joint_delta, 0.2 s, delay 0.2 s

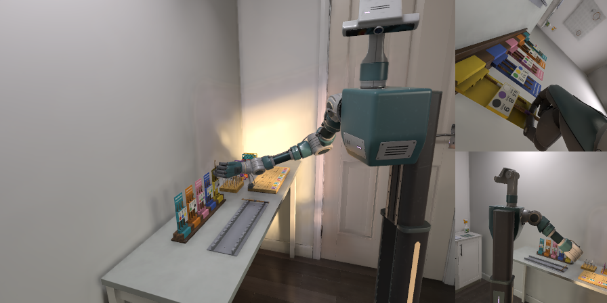R joints -10 54 -3 80 11 30 -48, 561 -469 172, 92 -39 4, 39 92 4, 0, tips 18 35 106, 19 54 108, 6 44 69, -10 41 61, -21 40 56. Torso joints 792. Base. Camera 523 851 625, -3 -96 -26, -100 4 -5

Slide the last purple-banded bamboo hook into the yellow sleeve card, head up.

R505496495491497505499501t500502499i500499499m500500500r500500500l500500501 B500500500
